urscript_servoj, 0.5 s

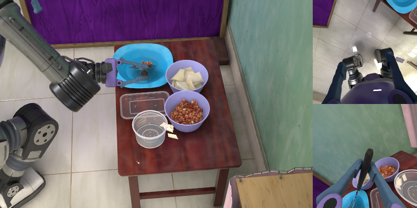R joints 8 56 -68 100 -47 -97 -4, 380 -478 220, 69 -72 -6, -51 -43 -75, 13. L joints 65 9 -89 111 66 -96 101, 307 -27 314, 0 0 -100, 0 -100 0, 100. Torso joints 41. Camera -345 -1166 1271, 48 42 -77, 65 -76 -2
servoj([0.1422, 0.9806, -1.1873, 1.7531, -0.8236, -1.6916, -0.0707]) # right
rq_move(221) # right
servoj([1.1413, 0.1506, -1.5498, 1.9393, 1.1572, -1.6790, 1.7623]) # left
rq_move(0) # left
set_torso([0.041])

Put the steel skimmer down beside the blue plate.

servoj([0.2359, 0.9823, -1.1805, 1.8829, -0.7837, -1.7578, -0.4453]) # right
rq_move(254) # right
